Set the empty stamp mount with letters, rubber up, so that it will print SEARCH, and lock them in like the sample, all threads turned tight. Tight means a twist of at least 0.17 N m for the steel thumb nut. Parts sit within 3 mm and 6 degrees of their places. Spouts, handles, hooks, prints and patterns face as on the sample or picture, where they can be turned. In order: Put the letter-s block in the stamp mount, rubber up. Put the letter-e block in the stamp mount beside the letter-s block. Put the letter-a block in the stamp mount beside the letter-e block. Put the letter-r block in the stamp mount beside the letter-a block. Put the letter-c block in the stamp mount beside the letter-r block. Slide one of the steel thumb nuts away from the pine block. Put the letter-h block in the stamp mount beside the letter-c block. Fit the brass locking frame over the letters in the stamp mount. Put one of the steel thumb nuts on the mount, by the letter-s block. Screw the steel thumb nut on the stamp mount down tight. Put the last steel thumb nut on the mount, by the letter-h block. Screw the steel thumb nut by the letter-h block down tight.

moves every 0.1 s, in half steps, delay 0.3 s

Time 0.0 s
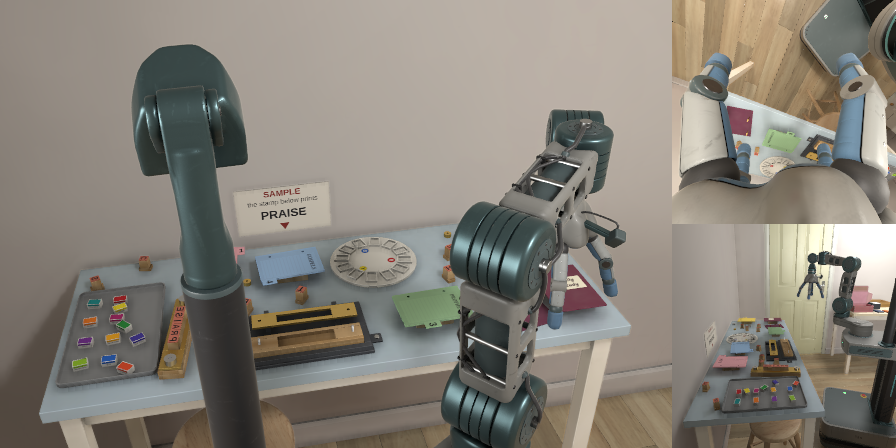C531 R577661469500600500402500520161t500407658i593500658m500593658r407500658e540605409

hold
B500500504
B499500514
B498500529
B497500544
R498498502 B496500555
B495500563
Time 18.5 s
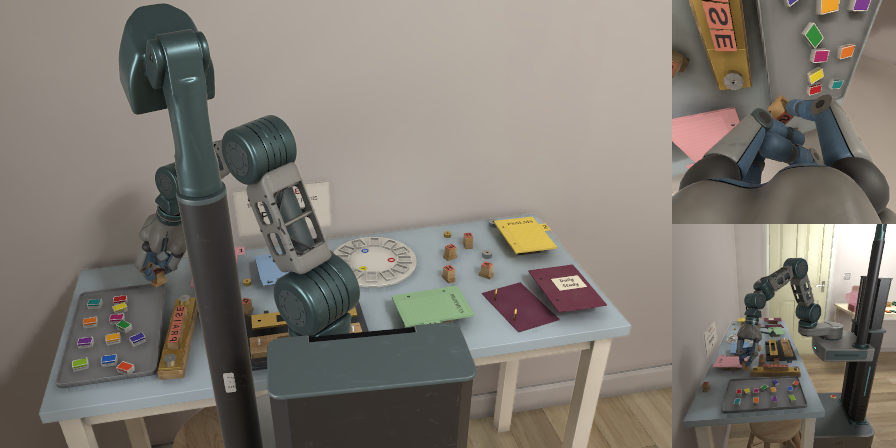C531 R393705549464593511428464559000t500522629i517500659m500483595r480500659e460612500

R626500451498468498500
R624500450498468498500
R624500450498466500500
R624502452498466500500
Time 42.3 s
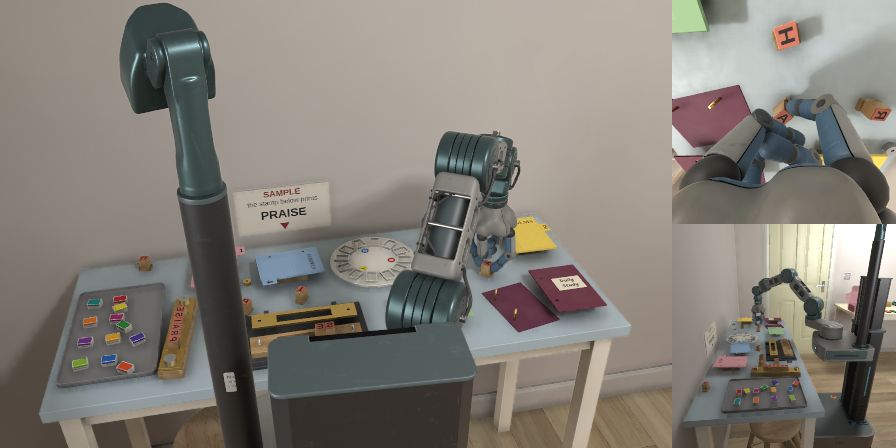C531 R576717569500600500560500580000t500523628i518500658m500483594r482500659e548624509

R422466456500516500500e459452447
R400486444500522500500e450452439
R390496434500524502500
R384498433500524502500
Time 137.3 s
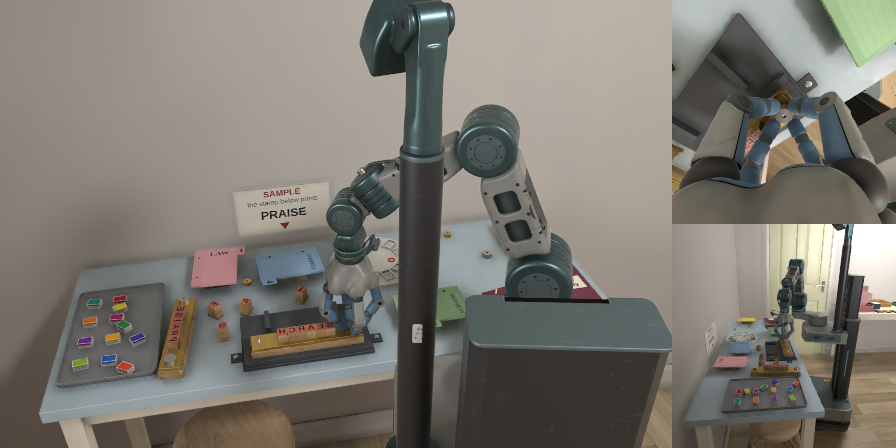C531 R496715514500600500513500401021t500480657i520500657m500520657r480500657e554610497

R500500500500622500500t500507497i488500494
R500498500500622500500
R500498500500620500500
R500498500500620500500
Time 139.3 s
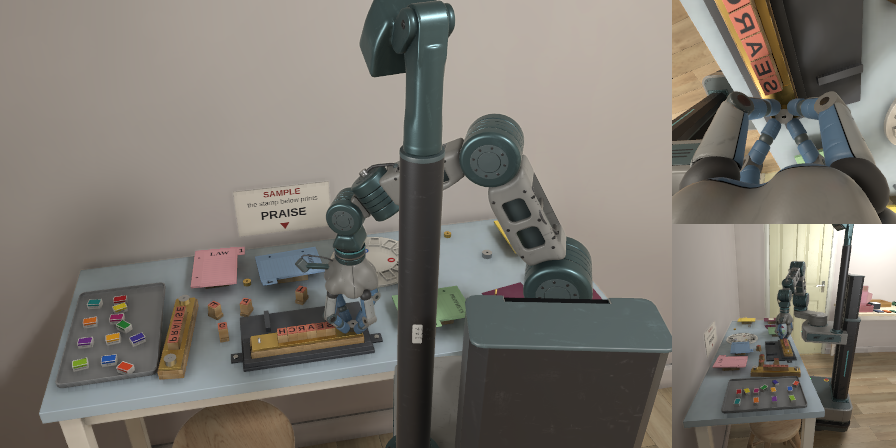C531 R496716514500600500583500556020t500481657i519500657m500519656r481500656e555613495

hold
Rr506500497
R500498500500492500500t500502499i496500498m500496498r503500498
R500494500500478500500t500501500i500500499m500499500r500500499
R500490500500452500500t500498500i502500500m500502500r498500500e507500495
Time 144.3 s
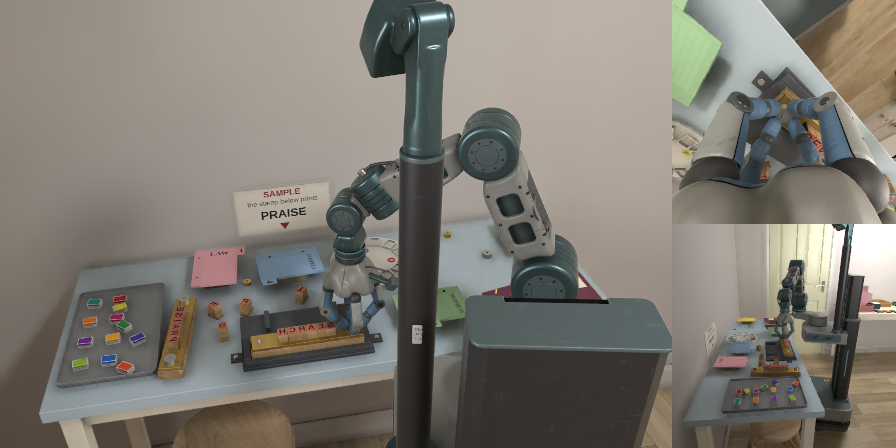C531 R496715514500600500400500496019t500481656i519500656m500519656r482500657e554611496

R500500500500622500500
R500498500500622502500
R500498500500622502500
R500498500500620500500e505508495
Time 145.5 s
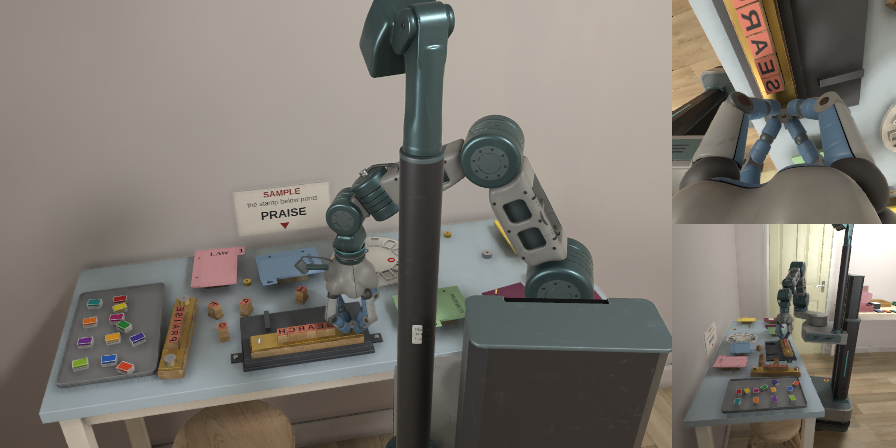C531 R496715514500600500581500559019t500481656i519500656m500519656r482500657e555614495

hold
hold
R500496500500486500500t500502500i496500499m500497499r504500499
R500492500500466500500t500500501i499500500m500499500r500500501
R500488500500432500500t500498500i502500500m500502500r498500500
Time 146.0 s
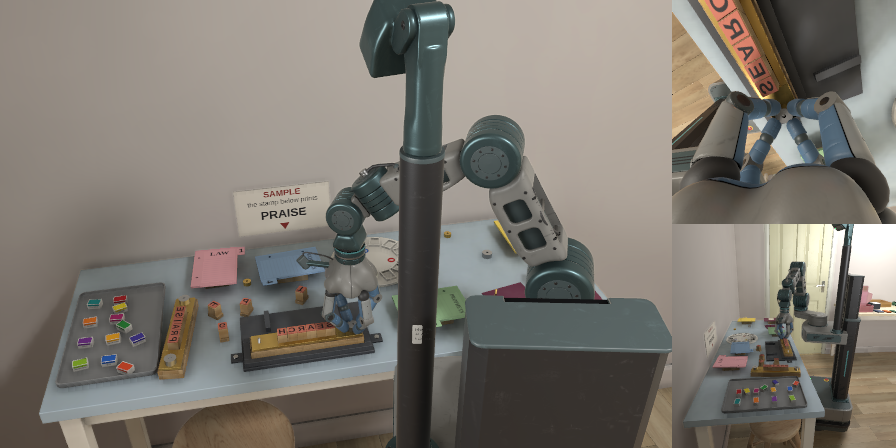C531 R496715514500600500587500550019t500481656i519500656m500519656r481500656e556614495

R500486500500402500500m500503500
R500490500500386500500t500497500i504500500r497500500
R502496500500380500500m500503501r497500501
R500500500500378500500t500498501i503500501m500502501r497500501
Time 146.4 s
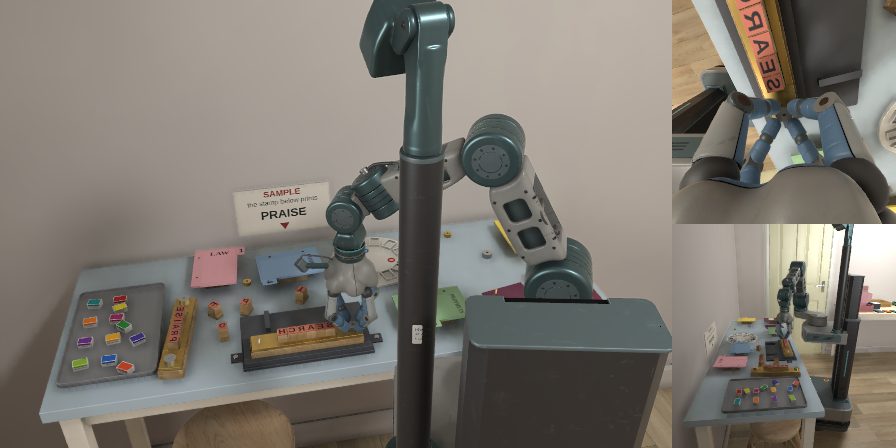C531 R496714514500600500571500571020t500480657i519500657m500519656r481500657e556613495

R500500500500378500500m500502501
R500500500500378500500e500502498
R500500500500378500500t500499500
R500500498500380500500m500501500
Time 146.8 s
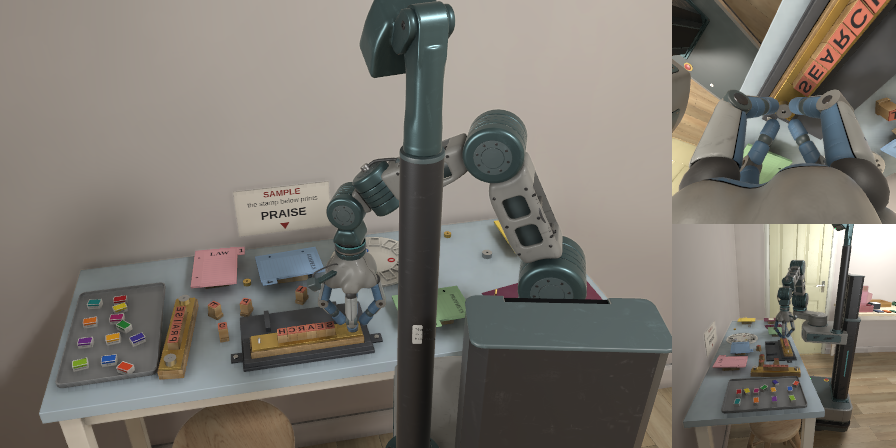C531 R496713514500600500482500598027t500477657i523500657m500523657r477500657e556611496

R500500500500380500500
R500500500500378498500
R500498500500378498500
R500500500500378500500
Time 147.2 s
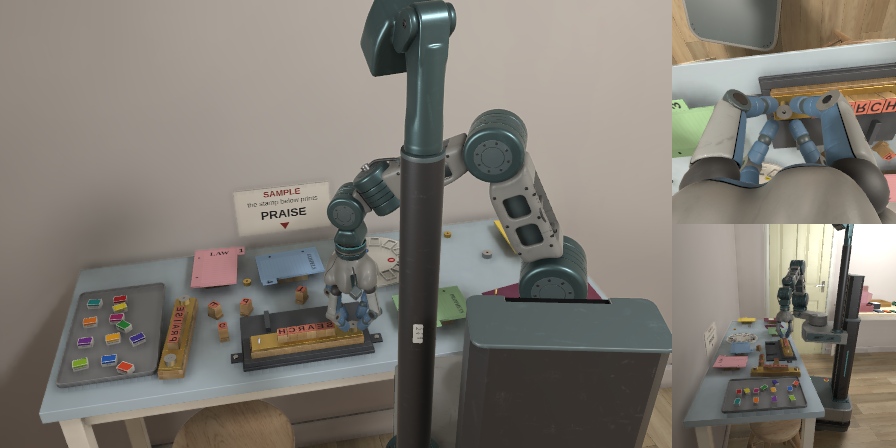C531 R496713514499600500412500548029t500476657i524500658m500524657r476500658e556611496

R500500500500378500500
R500500500500378500500
R500500500500380500500
R500500500500380500500
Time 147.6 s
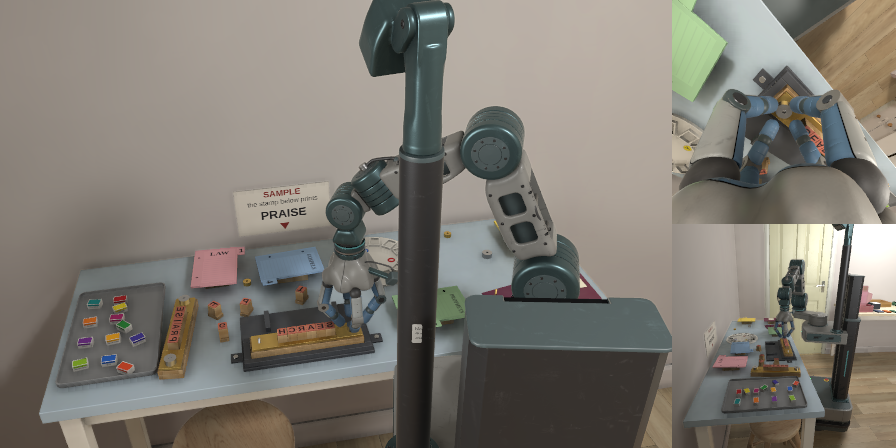C531 R496713514500600500404500472029t500476657i524500658m500524657r476500658e556610496

R500500498502378500500e501504496
R500502500502378500500
R502504500500380500500
R500508500500380500500
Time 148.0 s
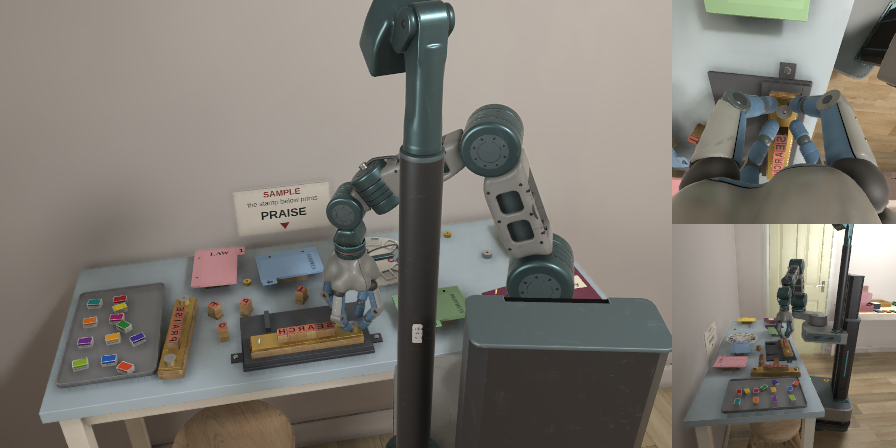C531 R496713514500600500471500404029t500476657i524500658m500524657r476500658e555610496

R500512500500388500500
R500508500500416500500
R500506500500448500500
R500504500500476500500
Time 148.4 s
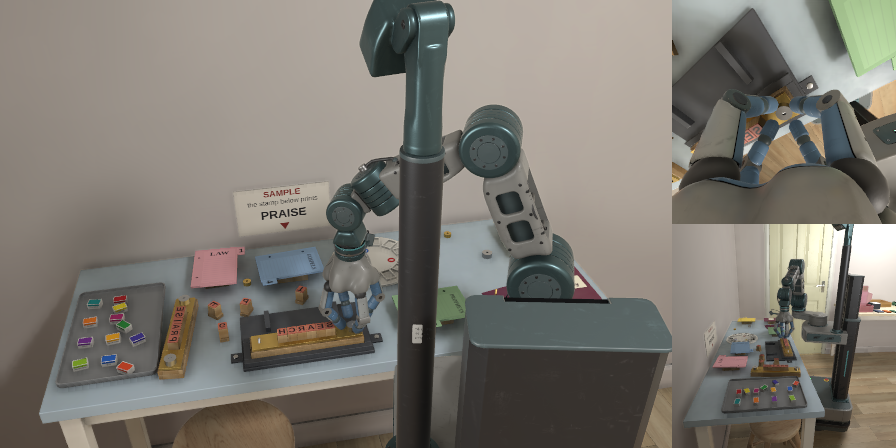C531 R496714514500600500546500411029t500476657i524500658m500524657r476500658e555610497

hold
hold
hold
R500498498500514500500t500504500i495500500m500495500r505500500
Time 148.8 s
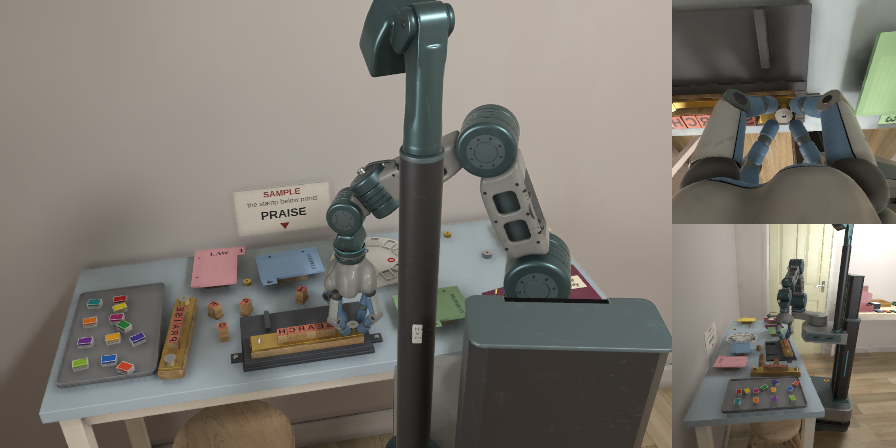C531 R496715514500600500579500439029t500476657i524500658m500524657r476500658e554610497

R500498498500534500500
R500498500500568500500t500504500i495500500r506500500
R500500500500598500500t500505500i495500500m500495500r506500500
R500500500500616500500i499500500m500495500r501500500
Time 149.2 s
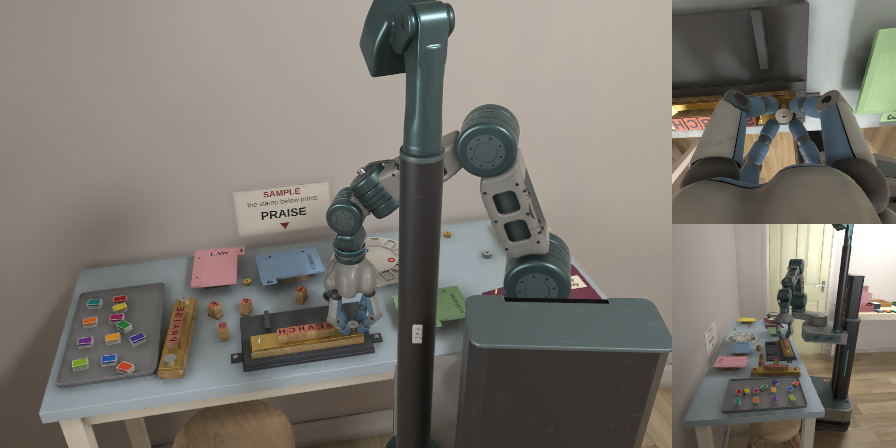C531 R496715514500600500572500431024t500479657i521500658m500521657r479500658e554610497

R502500500500620500500t500504498i491500496m500493497r509500496e507506495
R502502500500622500500t500515491i475500485m500477486r525500485
R500500500500622500500t500524484i462500473m500464473r538500472
R500500500500622500500t500526483i460500469m500461470r541500468
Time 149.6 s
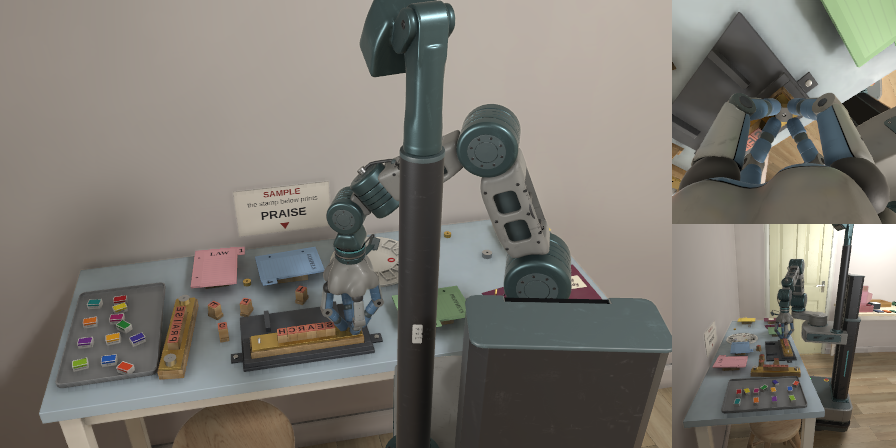C531 R496715514500600500502500400019t500481658i519500658m500519658r481500658e554610497

R500502500500622500500t500522486i463500473m500465474r538500472
R502504500500622500500t500517489i469500477m500471478r531500477
R500504500500622500500t500518488i468500476m500470477r532500476
R500504500498622500500t500519488i467500475m500469476r532500475
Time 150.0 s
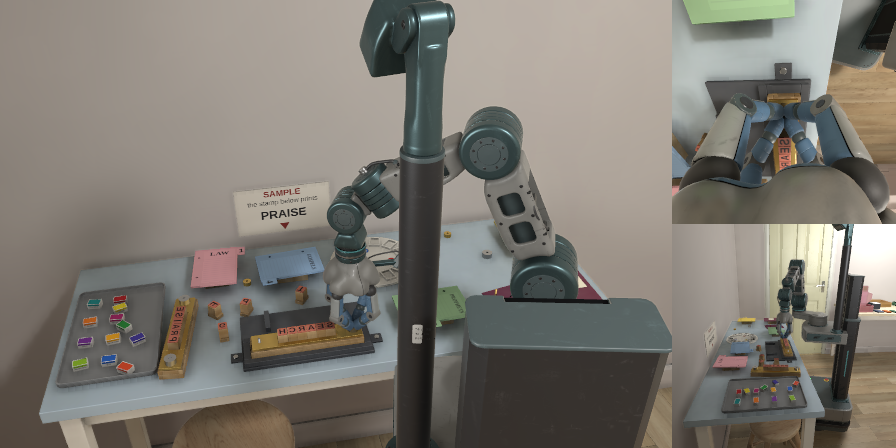C531 R496715514499600500431500427006t500487654i513500655m500512654r488500655e555611496

R500504500498624500500t500519487i467500474m500468475r533500474e503508497
R502504502500624500500t500520487i466500473r534500473
R502504500500626500500
R500506502500626500500
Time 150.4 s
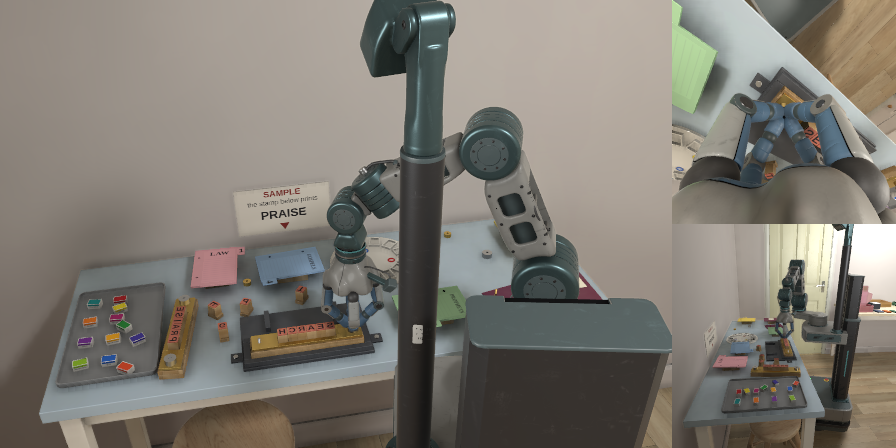C531 R496715513500600500400500505006t500487654i513500655m500512654r488500655e555611496

R500508500500626500500
R500508500500626500500
R500508500500626500500
R500508500500628502500
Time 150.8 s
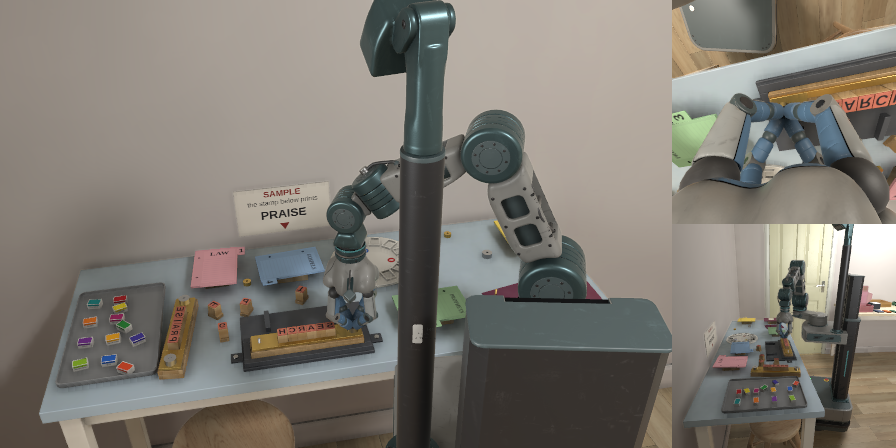C531 R496714514500600501441499581005t500487654i512500655m500511654r488500655e556612495

R500508500500628502500e503510495
R500508500500624502500
R500508500500616500500
R500508502500590500500
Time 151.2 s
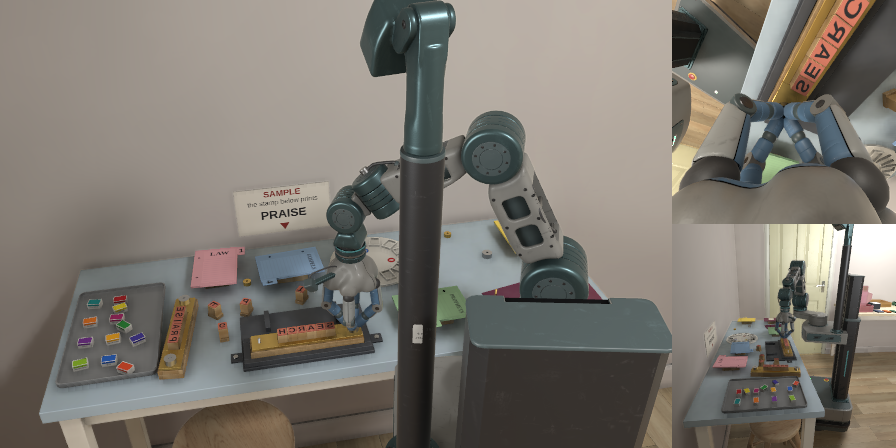C531 R497714514500600501536499593005t500487654i512500655m500511654r488500655e556613495

R500508502500558500500
R500508502500530502500
hold
hold
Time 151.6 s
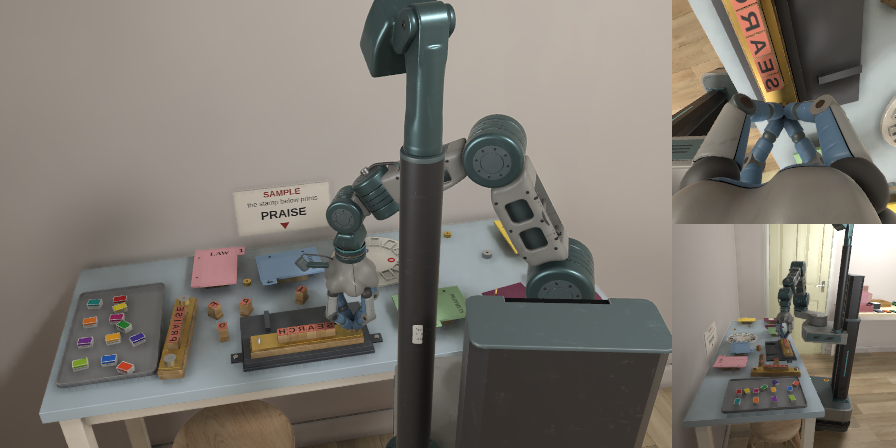C531 R497714513500600501582499558006t500487654i513500655m500511654r488500655e556613494

R498508502500512500500
R498508502500526500500
R500508502500550500500
R500508502500568500500
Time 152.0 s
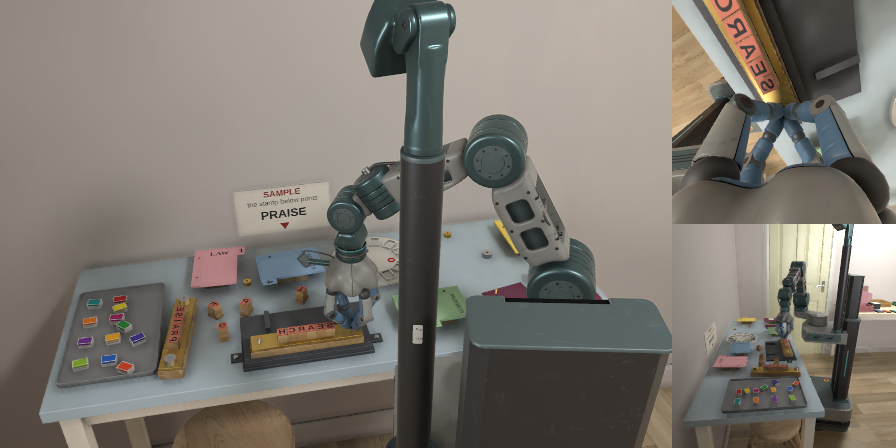C531 R497714513500600500588500548005t500487654i512500655m500511654r488500655e556613494

R500508502500562500500
R500508502500544500500
R500508502500524500500
R500508502500512500500
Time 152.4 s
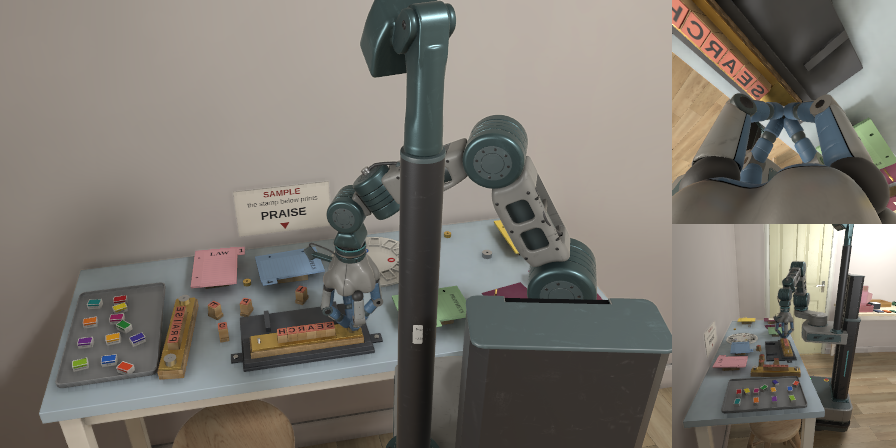C531 R497714513500600500598500518006t500486654i513500655m500512655r488500655e556613494

hold
hold
Ri466500473r534500473
R500506502t500513491i476500482m500477483r525500482
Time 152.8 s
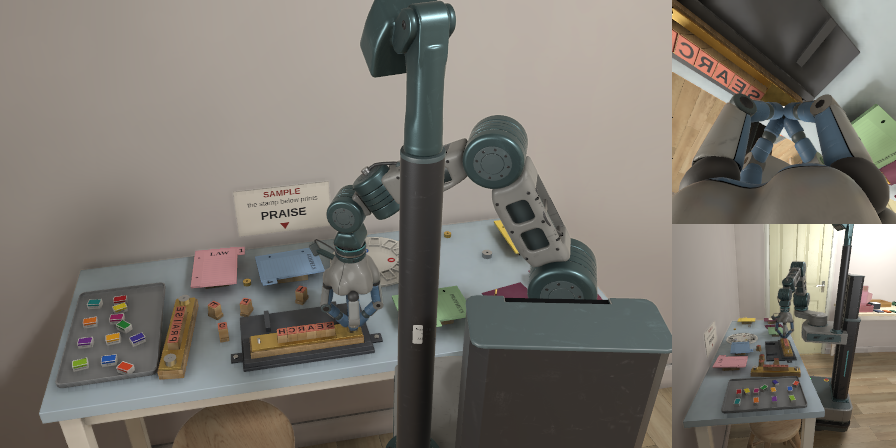C531 R497714513500600500600500505007t500487654i513500655m500512655r488500655e556614494

Rt500499499i496500496m500497496r504500496
R500504502t500488503i512500502m500513502r488500502
R500496502t500486504i515500503m500516503r485500503
R501482504500500500500i517500504m500515504r483500504
R512462511500490500500t500496501i507500502m500507502r490500502
R527450525502476500500m500502501r497500501
R555460547500454500500i499500500r501500500
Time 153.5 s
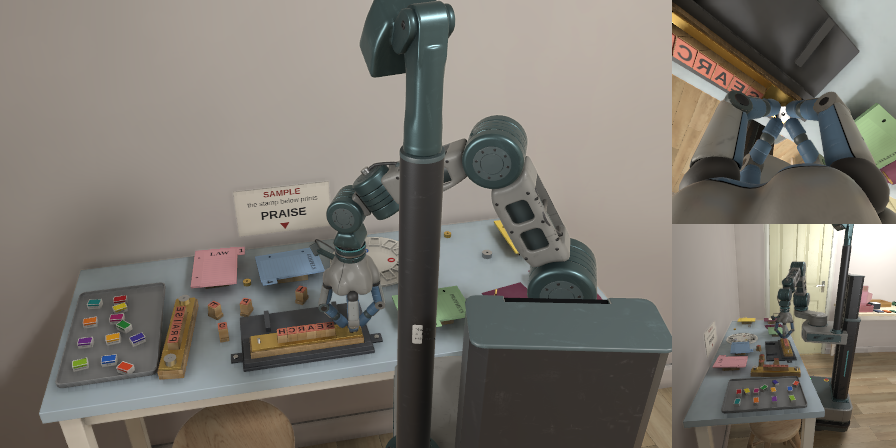C531 R496714514500600500600500503024t500477656i520500656m500520655r481500656e556614494

R579480569500434500500r502500500
R592494583500422500500
R597498588500418500500
R597500588500414498500
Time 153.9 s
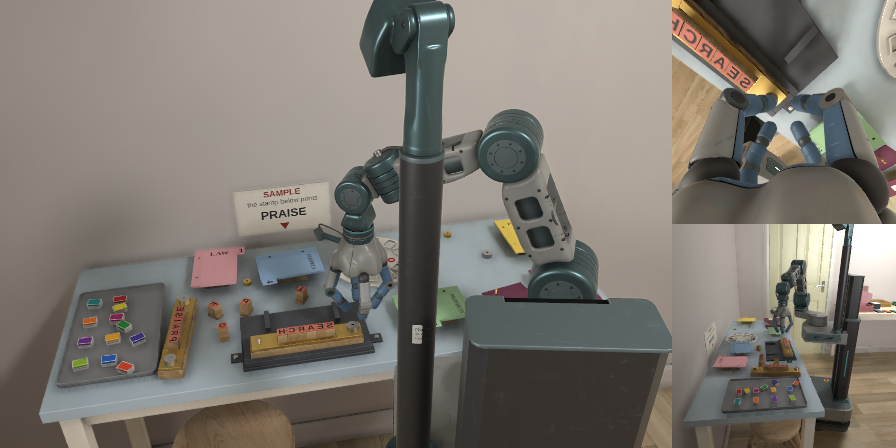C531 R505705521500600500596500527035t500473657i527500658m500527657r472500658e566610494

R599500588500414498500
R599500586500414498500
R599500588502414500500
R597500588502414500500e527514527
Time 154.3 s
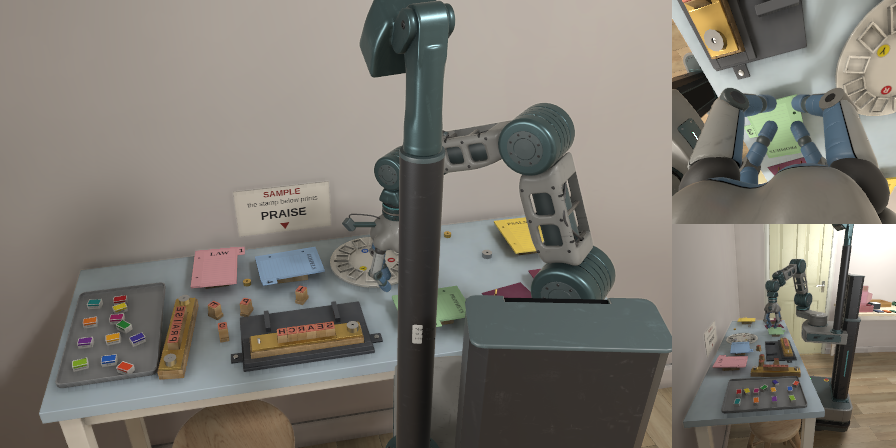C531 R523705537499600500570501572035t500473657i527500658m500527658r473500658e573609496

R597500588502414498500e523520534
R597502588500414498500e524524538
R597502588500414498500e523522544
R599500588502414498500
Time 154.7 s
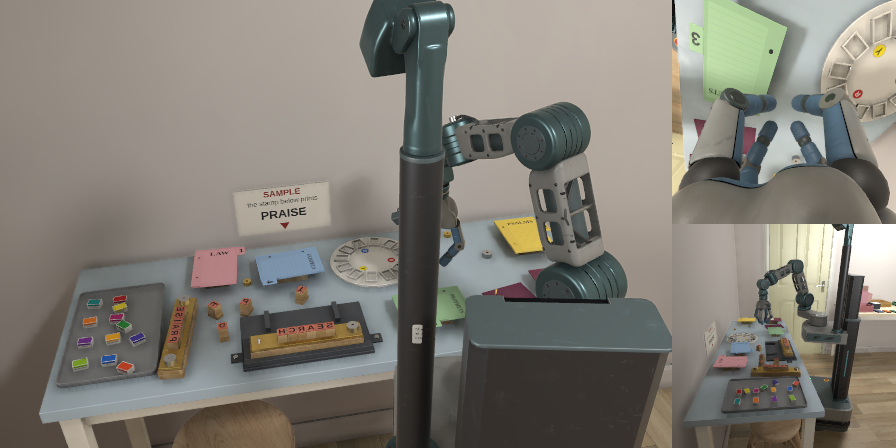C531 R544705556499600500515500599035t500473657i527500658m500527658r473500658e580610500

R595500587502416500500
R585506577502424500500
R571512565502436498500
R546526543502458498500
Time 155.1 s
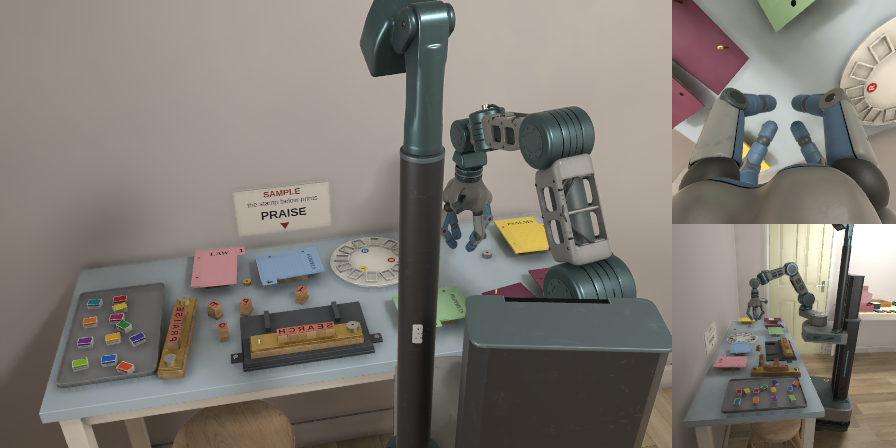C531 R565705574500600500454500589035t500473657i527500658m500527658r473500658e585615509

R520536521500478498500
R503532507
R498520502
R498510500
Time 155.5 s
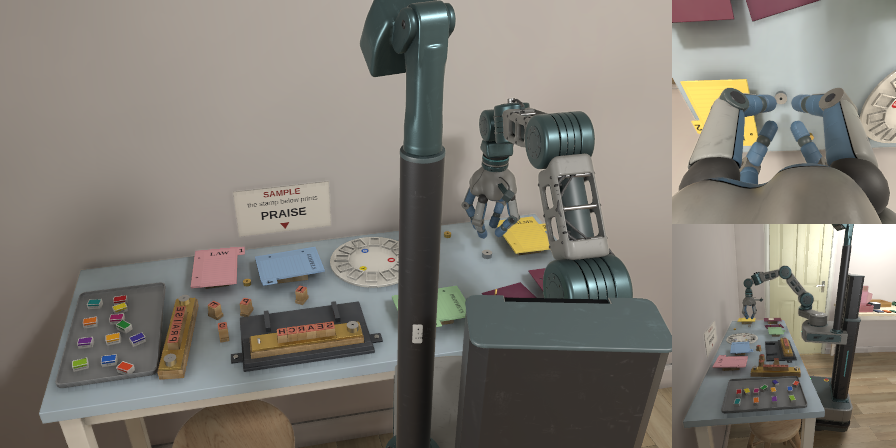C531 R580708588499600500420500560035t500473657i527500658m500527658r473500658e590621519

hold
hold
hold
R498504500
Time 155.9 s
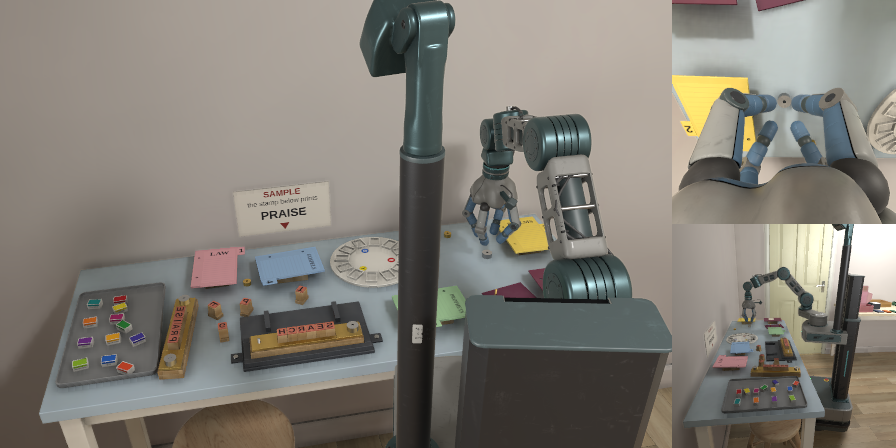C531 R581713588500600500418500557035t500473657i527500658m500527658r473500658e590623521

R498512500
R500526502
R500540502
R500546502
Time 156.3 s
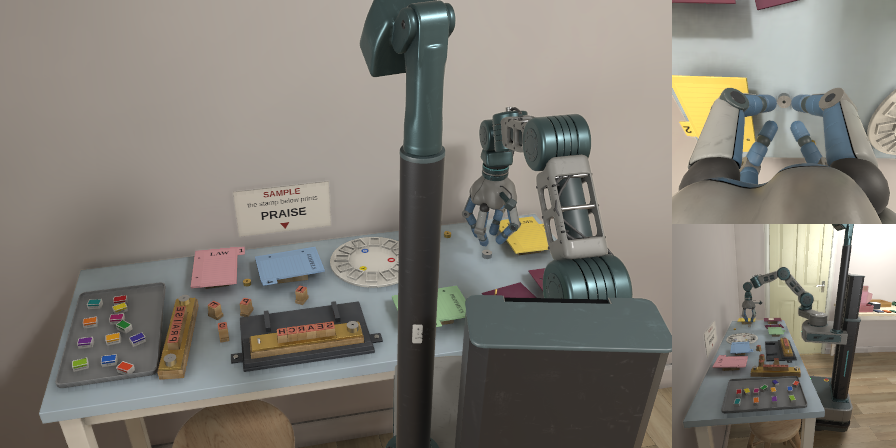C531 R581713588500600500418500557035t500473657i527500658m500527658r473500658e590623521

R498544500
R500532500
R500518500
hold
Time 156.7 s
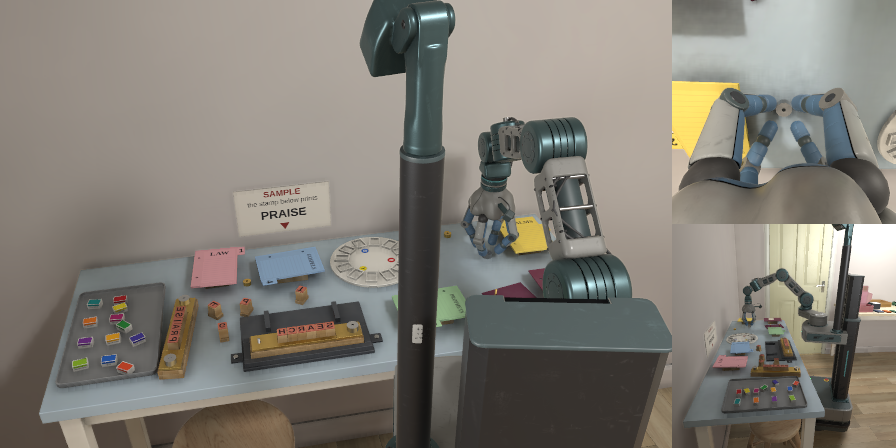C531 R581721589500600500418500557035t500473657i527500658m500527658r473500658e589626524

hold
Rt500505500i495500500m500495500r505500500
R500502500
Rt500505500i495500500m500495500r505500500
Rt500505500i495500500m500495500r505500500
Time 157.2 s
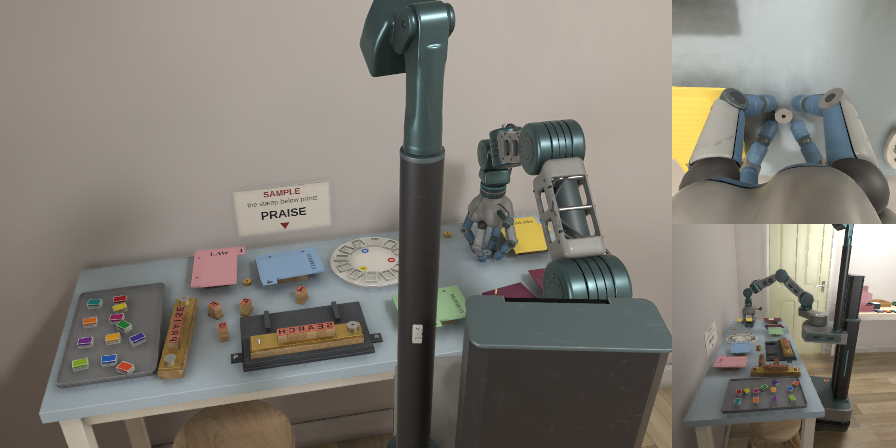C531 R581725589500600500418500557035t500473657i527500658m500527658r474500658e589627525

Rt500502499i497500499m500497499r503500499
Rt500506497i491500496m500491496r509500496
Rt500509495i486500493m500486493r514500493
Rt500509496i486500493m500485493r515500493
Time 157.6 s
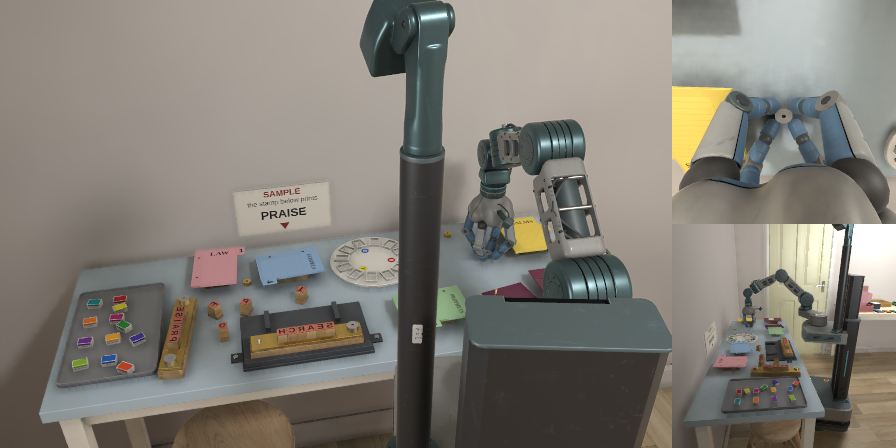C531 R581725589500600500418500557024t500479658i522500658m500521658r479500658e589627525

hold
Rm500487494r513500494
hold
hold
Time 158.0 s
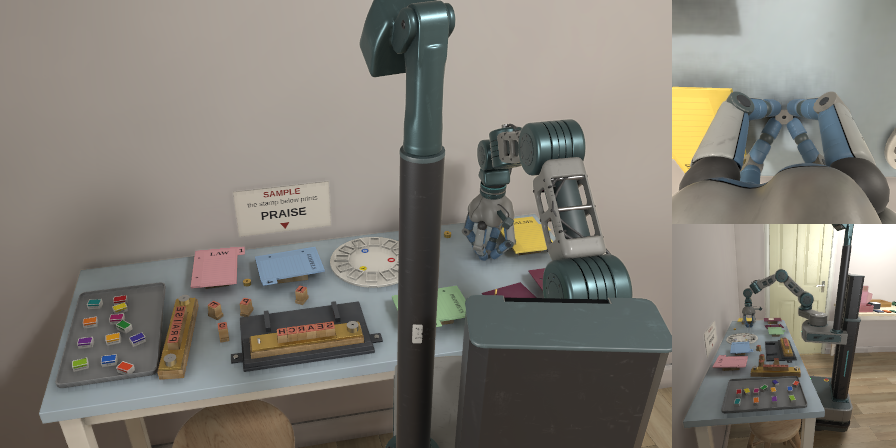C531 R581725589500600500418500557018t500482656i519500656m500519656r482500656e589627525

hold
R500492500
R500480500
R498454500500498500500e504490482
R493430494500494500500
R473418482500484500500
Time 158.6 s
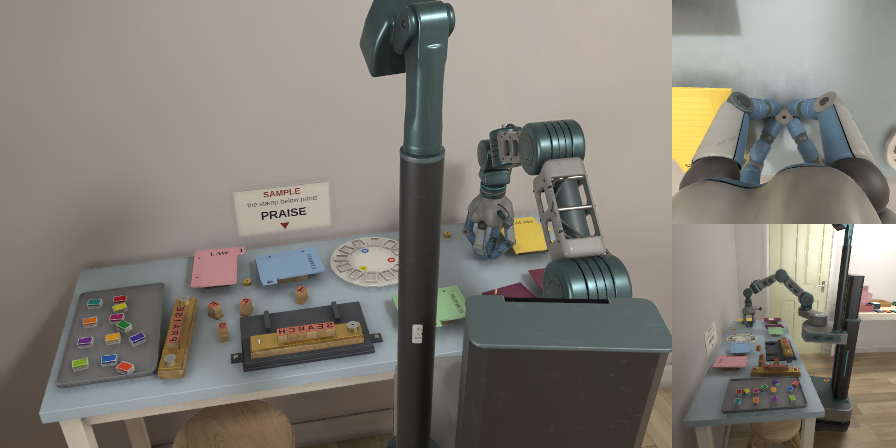C531 R581725589500600500418500557018t500482656i519500656m500519657r482500657e589627525

R448426466500470500500
R419452449500454500500
R404476435500442500500
R393492430498436500500
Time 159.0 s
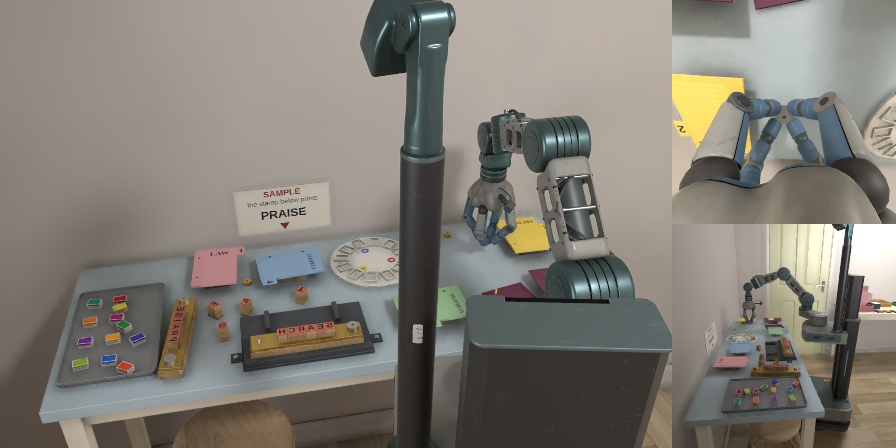C531 R578712587500600500415500552018t500482656i519500656m500519657r482500657e589622520

R391498428498436500500
R391500428500436500500
R391500428500436500500
R391500428498436500500
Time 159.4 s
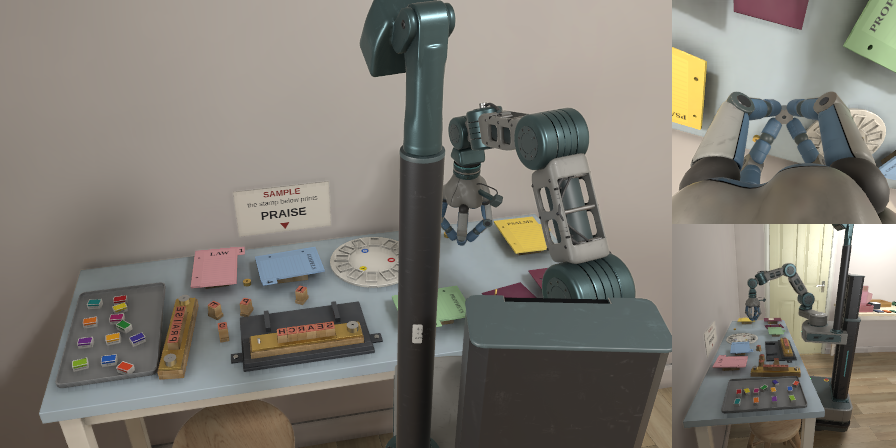C531 R559705575500600501401500515018t500482656i519500656m500519657r482500657e583616510

R391500430498436502500
R393500428498436502500e460502487
R393500428500436500500e456506486
R393500428500436500500
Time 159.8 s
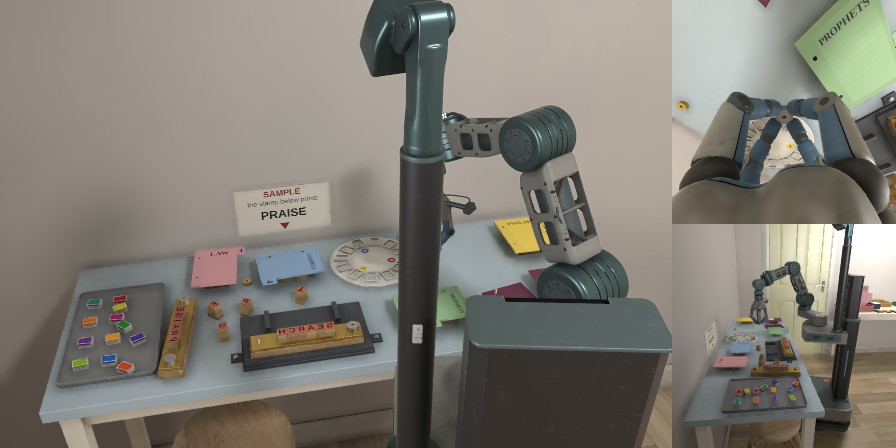C531 R536705559501600501405501468018t500482656i519500656m500519657r482500657e575613504

R391500428500436502500
R391500430500436502500
R391498430500436500500
R391500428500436500500
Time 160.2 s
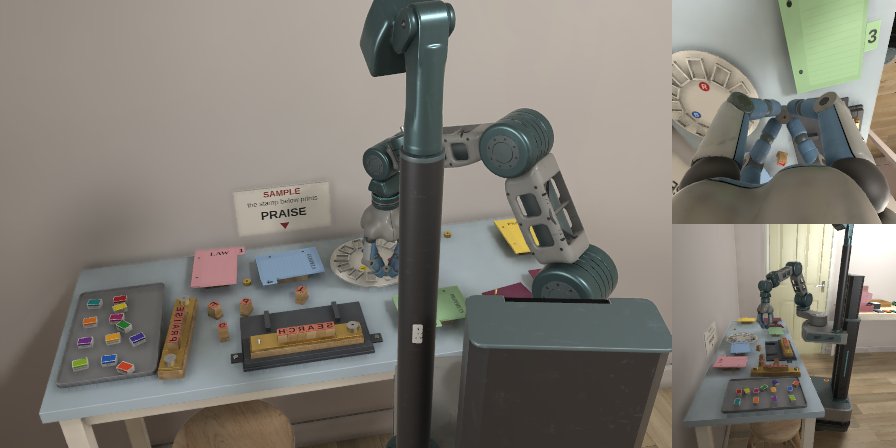C531 R513705544500600501430501429018t500482656i519500656m500519657r482500657e565614502

R391500428500436500500
R393500428500436500500
R393500428498436502500
R393500428498436502500e418532492
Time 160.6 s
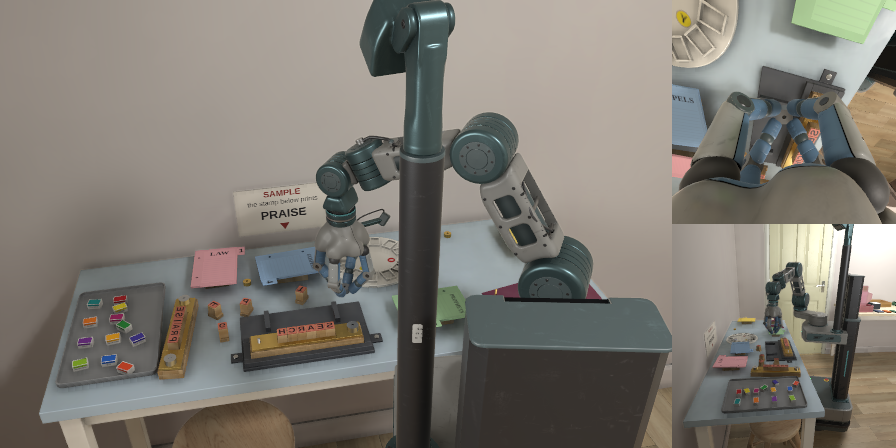C531 R490705529500600501471501404018t500482656i519500656m500519657r482500657e552615501

R393500430500436502500e417532487
R402502435502442500500
R416508446500452500500
R445520463500468502500
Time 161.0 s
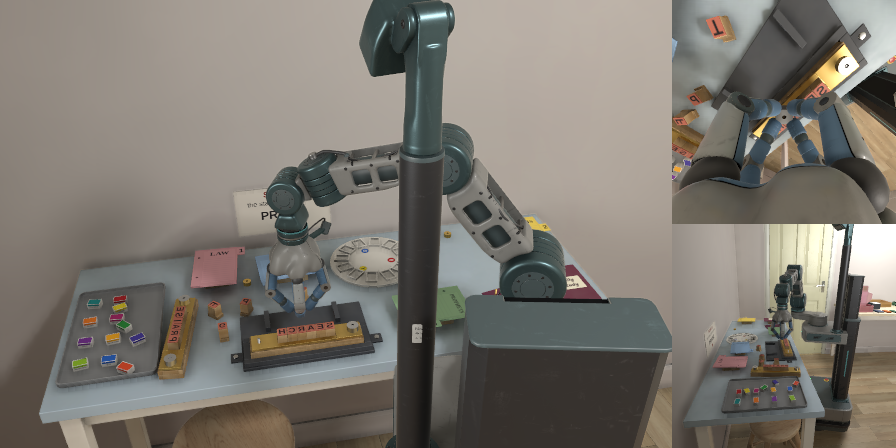C531 R467705514500600500518500402018t500482656i519500656m500519657r482500657e534620500

R473528482500482502500
R491526494
R498518500
hold
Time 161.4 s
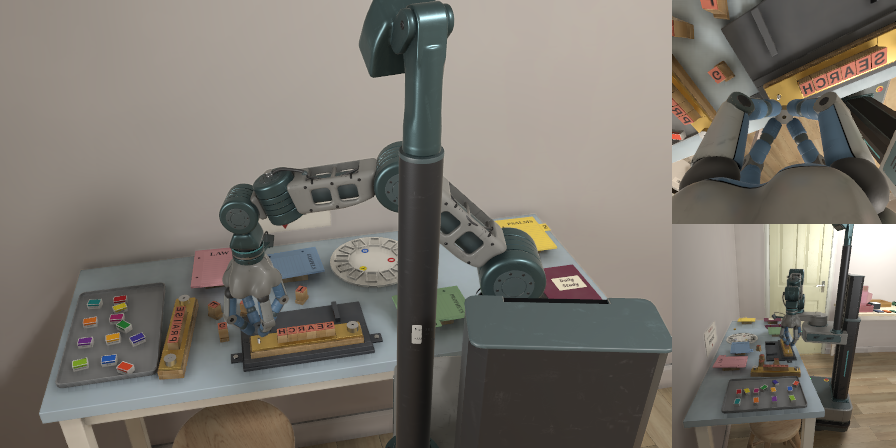C531 R449707502501600500551500414018t500482656i519500656m500519657r482500657e519625497

hold
hold
hold
R501500504
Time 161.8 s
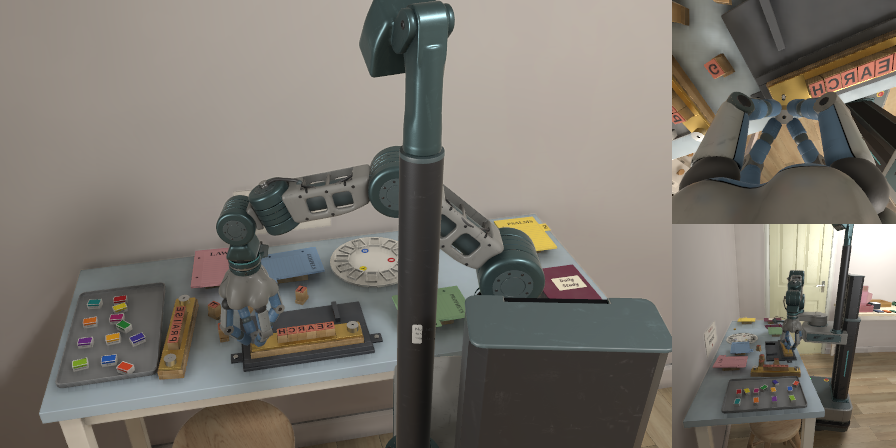C531 R448711502500600500554500416018t500482656i519500656m500519657r482500657e517627497

R502500511
R504502519
R503502523
R502506517
R502510509
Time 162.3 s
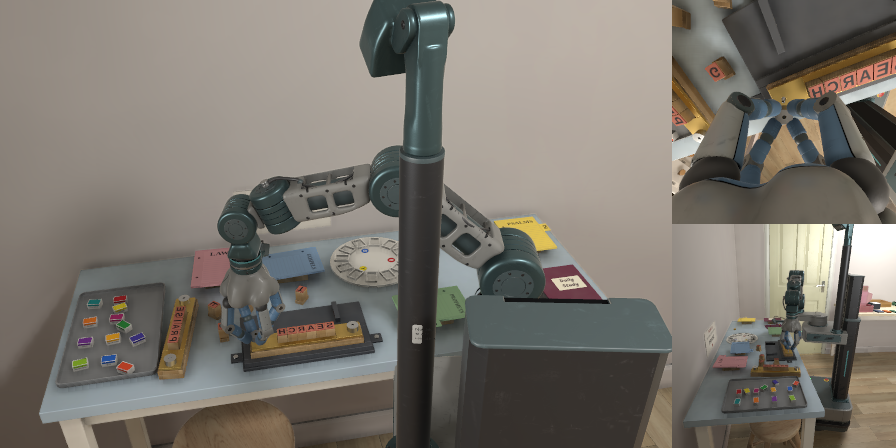C531 R448711504500600500554500416018t500482656i519500656m500519657r482500657e518627498

R502512502
R500512500
R500512500
R500510498
